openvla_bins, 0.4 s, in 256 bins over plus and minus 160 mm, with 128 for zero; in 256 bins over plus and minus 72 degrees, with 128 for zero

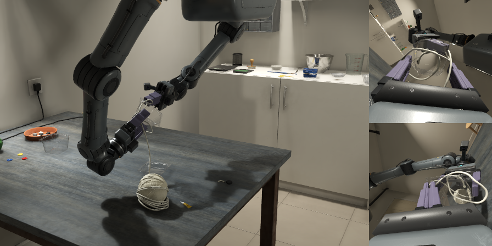R -125 -75 1369, -45 26 -86, -36 83 44, 3. L -140 -8 1364, 61 -64 47, 16 -47 -87, 89. Base. Camera 592, -2 -96 -29

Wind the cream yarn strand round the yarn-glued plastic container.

128 128 128 128 128 128 15 131 124 131 128 128 128 243 128 128 128
